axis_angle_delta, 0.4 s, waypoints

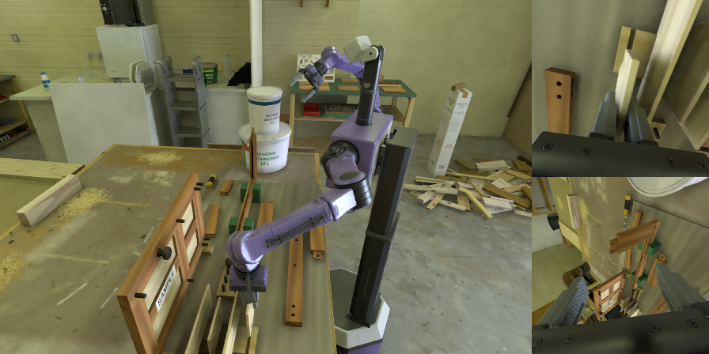R 375 -57 468, 46 59 -66, -45 -49 -75, 94. L 113 774 121, -2 -4 -100, 90 43 -3, 16. Base. Camera -209 1252 866, 43 -75 -51, -87 -50 0

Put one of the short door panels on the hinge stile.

right position: 0.0 -0.1 0.0
left position: 7.8 -14.9 1.1; rotation: -0.77 0.13 0.62 6.8; gripper: 0.0
base: 0.0 0.0 0.0
